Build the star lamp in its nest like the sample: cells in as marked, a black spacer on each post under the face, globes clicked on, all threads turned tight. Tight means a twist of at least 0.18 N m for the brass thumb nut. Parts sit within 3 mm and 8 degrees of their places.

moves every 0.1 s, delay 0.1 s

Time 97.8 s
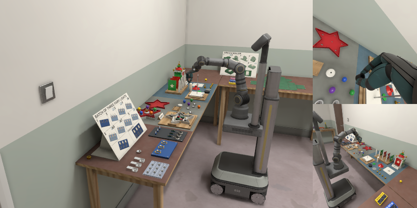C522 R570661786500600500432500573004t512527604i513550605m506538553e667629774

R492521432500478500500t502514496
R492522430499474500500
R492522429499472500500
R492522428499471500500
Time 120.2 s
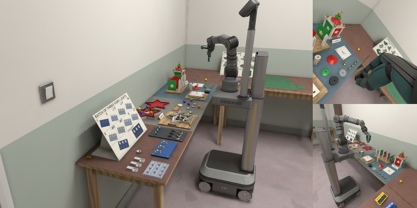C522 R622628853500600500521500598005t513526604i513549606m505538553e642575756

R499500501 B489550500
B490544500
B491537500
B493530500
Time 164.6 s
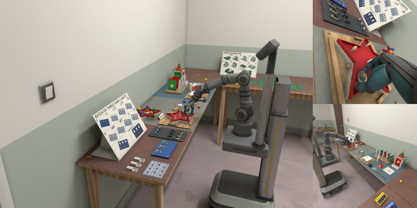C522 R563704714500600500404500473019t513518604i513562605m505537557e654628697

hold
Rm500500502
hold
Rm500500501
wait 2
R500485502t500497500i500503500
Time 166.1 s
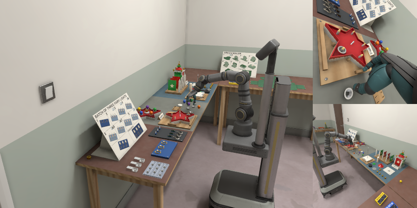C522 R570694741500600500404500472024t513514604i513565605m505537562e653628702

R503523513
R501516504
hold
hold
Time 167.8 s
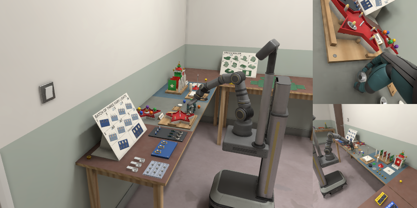C522 R572713746500600500404500472018t513518604i513561605m505537562e648631710

Ri500495500
Rt500504500i500494500
Rt500503499i500496499
Rt500507499i501493498m500500498
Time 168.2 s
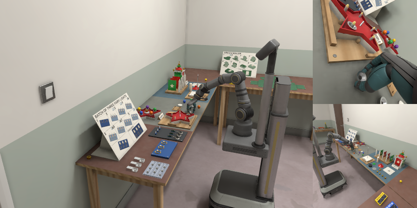C522 R572713746500600500404500472014t513520605i513557606m505537562e648631710

Rt501511497i502490496m500500497
Ri502490497
Rt501512497i501489497m500500497
hold
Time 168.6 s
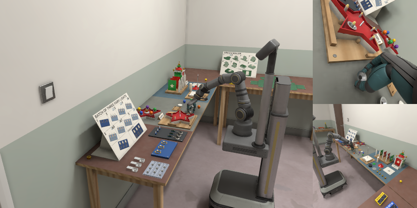C522 R572713746500600500404500472013t513521604i513556605m505537559e648631710

Rm500500497
hold
hold
R500487500m500500498
R499472500500499500500
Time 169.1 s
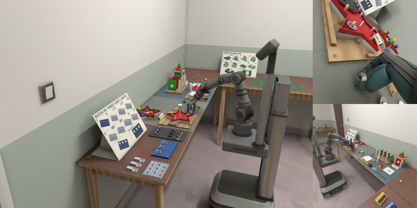C522 R572713746500600500404500472013t513521604i512556605m505537556e648631710

R498455498500497500500
R494449493500494500500m500500498
R484455478500490500500
R473469463500486500500
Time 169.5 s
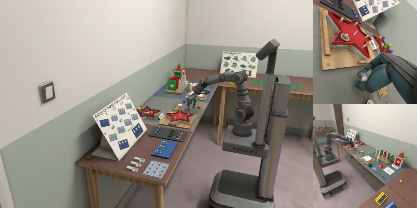C522 R571698745500600500405500469013t513521604i512556605m505537554e651629706

R464485452500483500500
R460496448500482500500
R459502446500482500500
R460503446500482500500
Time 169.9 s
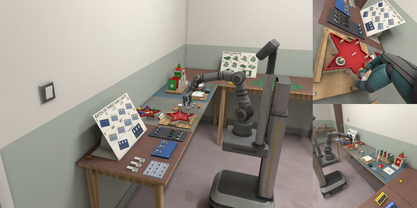C522 R559690729500600500413500450013t513521604i512556605m505537553e647630706

R462502448499484500500
R464502452499486500500
R468503458499490501500
R474505465500493501500
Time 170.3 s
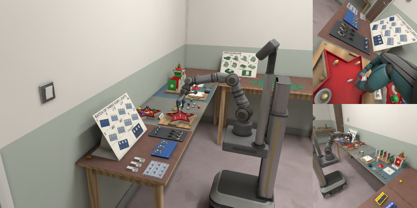C522 R545691709501600500426501433013t513521604i512556605m505537553e636634708

R482508475
R488511485
R494509493
hold
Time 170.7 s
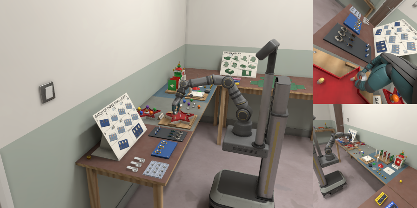C522 R537694698500600500431500428013t513521604i512556605m505537553e630638708

hold
Rt500511498m500501499
hold
hold
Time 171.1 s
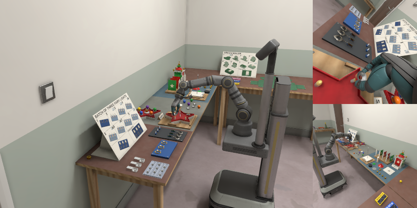C522 R536696697500600500430500428013t513521604i512556605m505537553e629638708

hold
R501499501
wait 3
R500508501
R499516501
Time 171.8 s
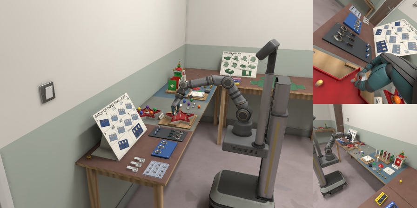C522 R536695697500600500430500428013t513521605i512556605m505538552e629638708

R499522501
R500521501t500508498i502492498
R500513501t500503500i501497500
R500506500t500499500i500501500
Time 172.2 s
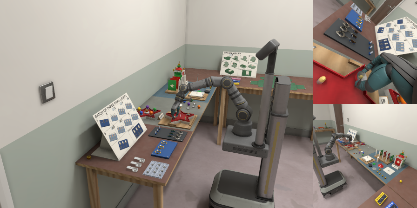C522 R536702697500600500430500428013t513521605i513556605m505538552e628639709

R500501500t500499500i499501500
Rt500498500i499502500
Rt500498500i500502500
Rt500497500i500503500
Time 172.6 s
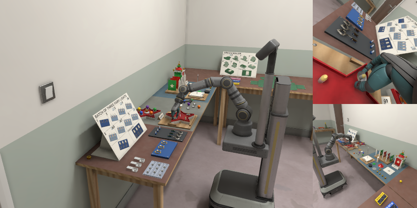C522 R536704697500600500430500428016t512519605i512558605m505538552e628639709

hold
Rm500499504
Ri500501500m500498506
Rm500499506
Rm500500505
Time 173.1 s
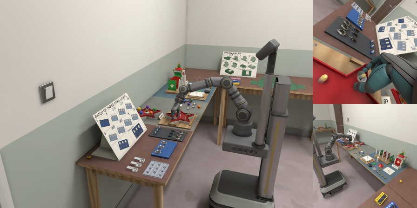C522 R536704697500600500430500428020t512517605i512561605m505537555e628639709

Rm500500504
Rm500500504
Rm500500502
hold
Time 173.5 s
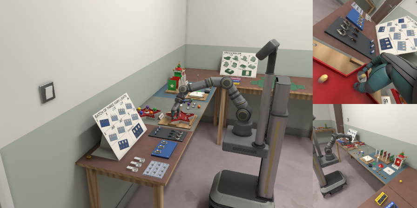C522 R536704697500600500430500428020t512516605i512562605m505536562e628639709

R501492501t500497500i500503500
R501478502
R506468513
R514466530500499500500
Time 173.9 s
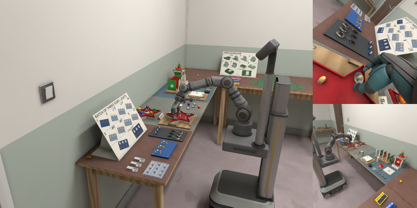C522 R536699698500600500430500428023t512514605i512564605m505536562e629638709

R522475547500497500500
R527488559500496500500
R530499564499496499500
R531504567500496499500
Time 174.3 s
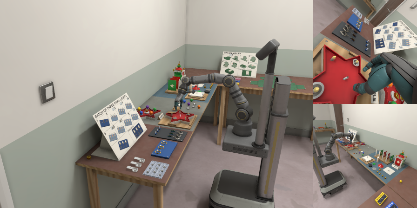C522 R545691716499600500433500426024t512514605i512565605m505536562e633637712

R531506566500495500500
R531507566500495500500
R531510565500495499500
R529512563500496499500
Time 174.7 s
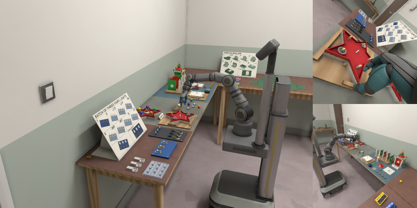C522 R556693741499600500438499422024t512514605i512565605m505536562e636639720

R527513557500497500500
R523513549500498500500
R518513538
R513512528
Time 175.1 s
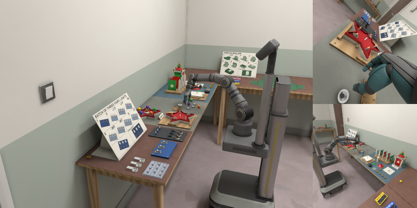C522 R566698762500600499441499419024t512514605i512565605m505536562e635645730

R508509517
R504505508
hold
hold
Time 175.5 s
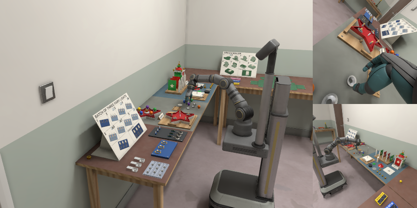C522 R569702768500600500441500419024t512514605i512565605m505536562e635649734

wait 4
R499500499
hold
hold
hold
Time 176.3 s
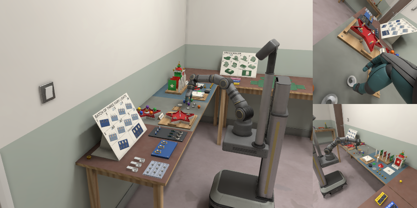C522 R568702768500600500441500419024t512514605i512565605m505536562e635649734

R500511501
R500523502
R501529501
R501526501
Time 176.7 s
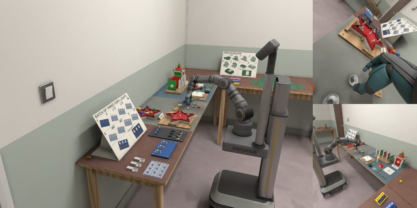C522 R568706768500600500441500419024t512514605i512565605m505536562e635649735

R500516500
R500507500
hold
Rt500504500i500497500
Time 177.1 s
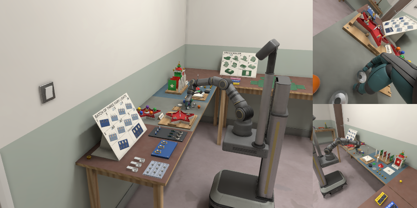C522 R568713768500600500441500419024t512514605i512565605m505536562e635651736

Rt500507500i500495500
Ri500495500
Rt500506500i500494500
Rt500505500i500494500
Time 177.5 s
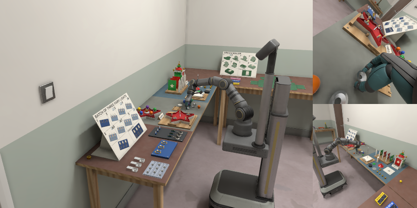C522 R568713768500600500441500419016t512520605i512560605m505536562e635651736

Rt500505500i500494500
Rt501503499i501497499
Rt501507498i502493498m500500499
Rt501511497i502489497m500500497
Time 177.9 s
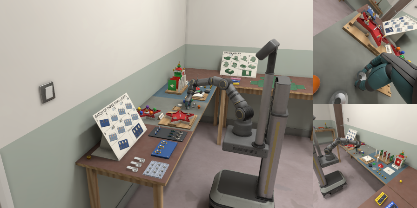C522 R568713768500600500441500419013t513521605i513558606m505536562e635651736

hold
Rt501511497i501489497m500500497
Rm500500497
hold
Rm500500497
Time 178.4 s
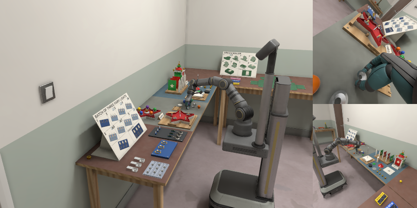C522 R568713768500600500441500419011t513523604i513557605m506536558e635651736

hold
hold
R499486499500498500500m500500498
R498472496500496500500
R491462483500491500500
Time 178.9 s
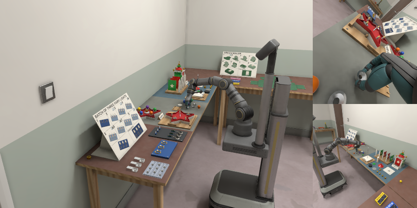C522 R568710768500600500442500419011t513523604i513557605m506536554e635650736

R483462468500485500500
R475471453500480500500m500501499
R471480444500478500500
R469487441500479500500
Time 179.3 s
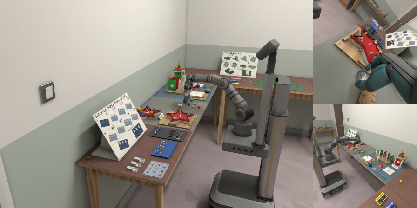C522 R562697755500600500459500409012t513523604i513557605m506537553e631649732

R470489443500481500500
R474493450500484500500
R479496458500488500500
R484502470
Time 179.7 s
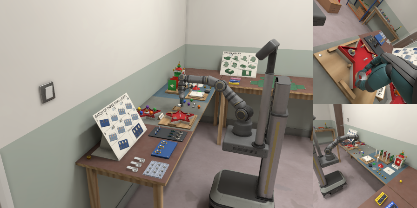C522 R551694734500600501482501402012t513523604i513557605m506537553e623651726

R490507481499498500500
R495507491
hold
hold
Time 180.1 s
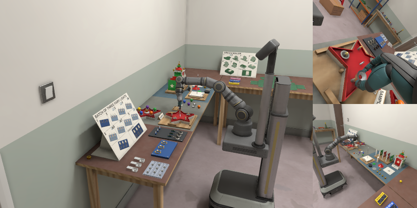C522 R548696727500600500486500401012t513523604i513557605m506537553e620652723

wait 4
R501500501
hold
hold
hold
R499508500
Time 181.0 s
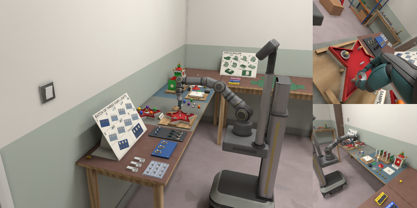C522 R548696727500600500486500401012t513523604i513557605m506537553e620652723

R499516501
R499521501
R500519501t501508498i501492498
R500513500t500503500i500497500
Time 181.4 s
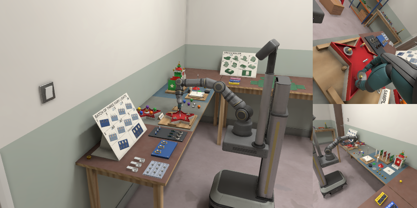C522 R547701727500600500486500401012t513522604i513557605m506537553e620652724

Rt500499500i500501500
Rt500499500i500501500
Rt500498500i500502500
Rt500498500i500502500
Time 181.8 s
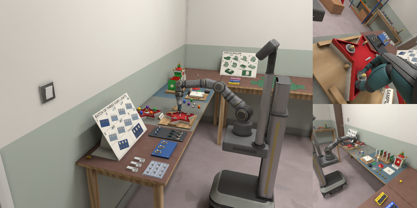C522 R547704727500600500486500401015t512521605i513559605m506537553e620653724

Rt500497500i500503500
Rt500497500m500500502
Rm500500505
hold
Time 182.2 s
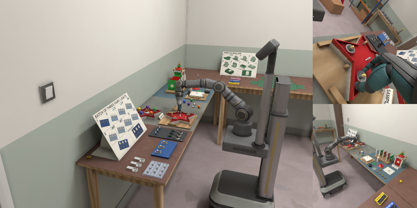C522 R547704727500600500486500401019t512518605i512562605m506537554e620652724

Rm500500505
Rm500500505
Rm500499504
hold
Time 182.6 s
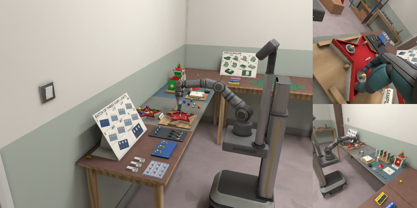C522 R547704727500600500486500401020t512517605i513562605m506537560e620652724

hold
R501484502t500496500i500503500
R504470506500502500500
R515467521500512500500
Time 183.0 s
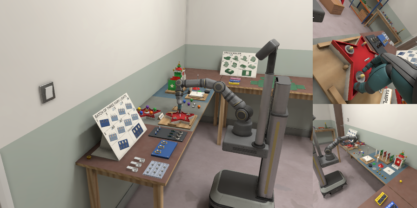C522 R547701728500600500485500401022t512516605i513563605m506536562e620652724

R526476538500523500500
R533490549500533500500
R534501551500537500500
R534508550500539500500
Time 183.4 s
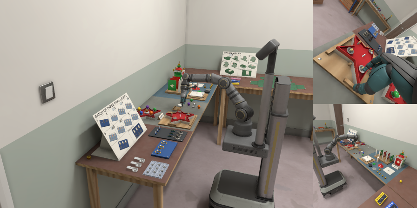C522 R557693742500600500455500411024t512513605i512565605m506536562e630645725

R533509549500540500500
R533509550500539500500
R534509551500538499500
R532509548500532499500
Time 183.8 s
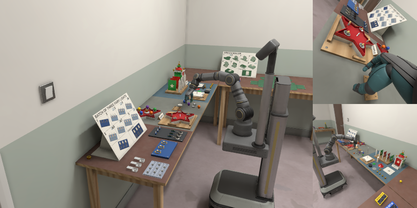C522 R569697761500600500417500444025t512513605i512565605m506536562e642637723

R529509543501525500500
R522509534501514500500
R516509524
R508507513
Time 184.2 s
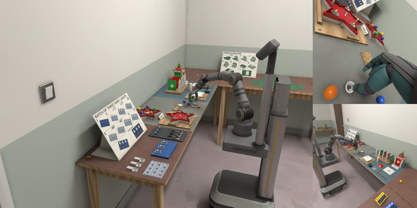C522 R579700776500600500404500471025t512513605i512565605m506536562e647636723

hold
hold
hold
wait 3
R499500499
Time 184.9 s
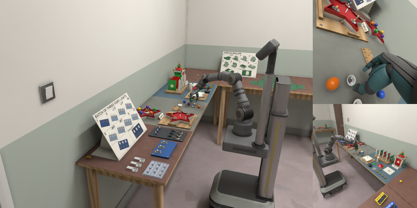C522 R581701778500600500404500470025t512513605i512565605m506536562e647637725

hold
hold
hold
R500512500
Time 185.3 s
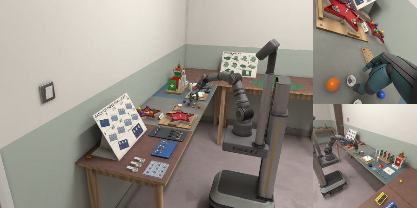C522 R580701778500600500404500470025t512513605i512565605m506536562e647637725

R501523500
R501530500
R500526500
R500517500
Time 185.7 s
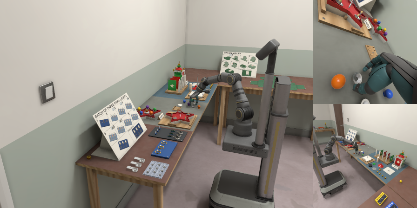C522 R581710778500600500405500470025t512513605i512565605m506536562e646638726

hold
R500501500
Rt500504500i500497500
Rt500506500i500495500
Ri500494500
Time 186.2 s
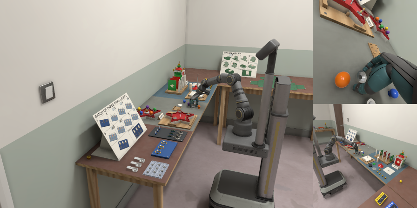C522 R581713778500600500405500470024t512514605i513564605m506536562e646639727

Rt500505500i500494500
Rt500505500i500494500
R500500500i500494500
Rt500501500i500498500
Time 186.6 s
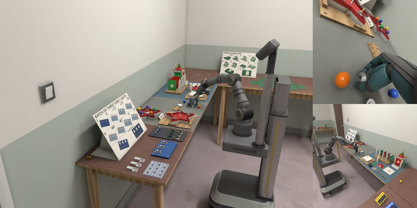C522 R581713778500600500405500470014t512520605i512558606m506536562e646639727

Rt501504499i501494498
Rt501509498i502490497m500500498
Rt501511497i502489497m500500497
Rt501511497
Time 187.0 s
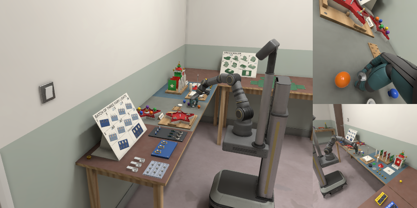C522 R581713778500600500405500470013t513521605i513556605m506536561e646639727

Rt501512497i501489497m500500497
Rm500500497
hold
Rm500500497
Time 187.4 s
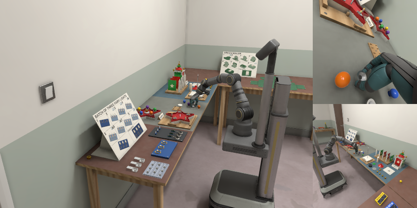C522 R581713778500600500405500470012t513521604i513556605m506536557e646639727

hold
R500492500500501500500
R499479499500502500500m500501498
R496467490500507500500
R491462474500514500500
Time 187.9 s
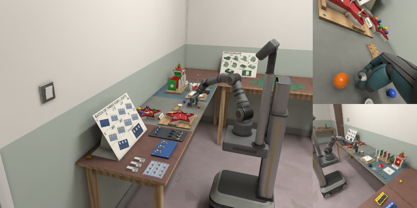C522 R581710778500600500404500471012t513521604i513556605m506537554e646638726

R486466457500521500500
R482475444499527500500
R480484438499531500500
R479488435500534500500
